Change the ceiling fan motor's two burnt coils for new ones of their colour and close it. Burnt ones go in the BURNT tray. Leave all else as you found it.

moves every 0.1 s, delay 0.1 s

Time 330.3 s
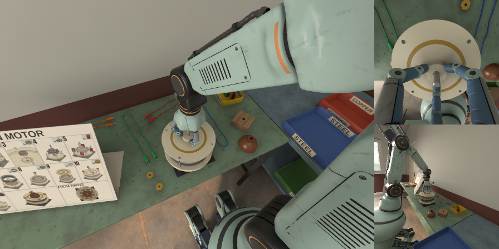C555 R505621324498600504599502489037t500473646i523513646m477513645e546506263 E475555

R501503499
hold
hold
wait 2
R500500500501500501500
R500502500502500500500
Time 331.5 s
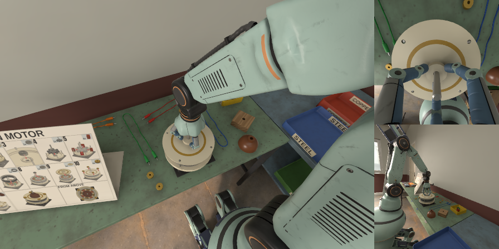C555 R505626324498600507599503489037t500473646i523513646m477513645e544506266 E475555

R500505500m513491494
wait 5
R500500500t500506498i493496497m507496497
Rt500501500i499500500m501500500
Rt500498500i502501500m498501500
Rt500496500i504502500m497502500
Rt500490500i509505500m492504500
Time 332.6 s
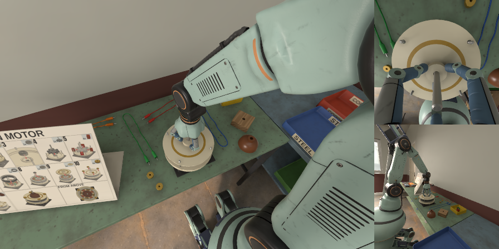C555 R505629324498600507599503489040t500471646i524514646m475514646e543507267 E475555

Rt500490500i509505500m492505500
Rt500494500i506504500
hold
R500499500m499501500
R500497500
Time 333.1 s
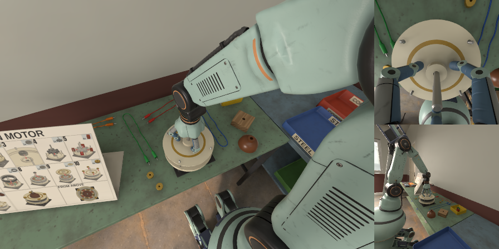C555 R505629324498600507599503489059t500462646i533519646m467519646e543507267 E475555

R500491500
R500483500
R500474500
R500466500
R500463500
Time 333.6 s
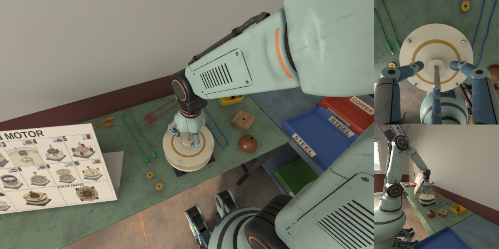C555 R505619324497600507599503489060t500462646i533519646m467519646e546506263 E475555

R500466500m500500501
R500473500
R500482500
R500490500
hold
